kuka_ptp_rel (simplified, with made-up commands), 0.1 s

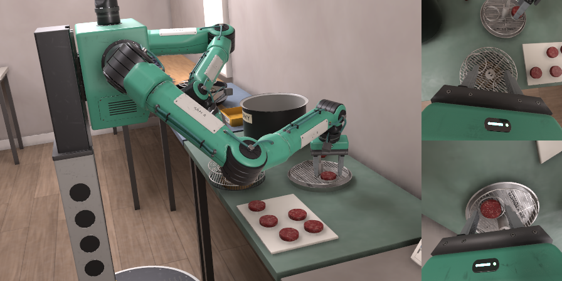R joints 43 39 -44 84 60 -89 -38, 650 -302 51, 6 16 -99, -92 40 1, 62. L joints 89 -9 -110 116 49 -88 -62, 390 -154 147, 55 -13 -82, -24 -97 -1, 60. Torso joints 689. Base. Camera -40 -1515 677, 23 91 -34, 96 -28 -8

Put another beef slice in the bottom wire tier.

R: PTP_REL {A1 -0.73, A2 1.83, A3 0.42, A4 2.40, A5 0.44, A6 -0.89, A7 0.64}
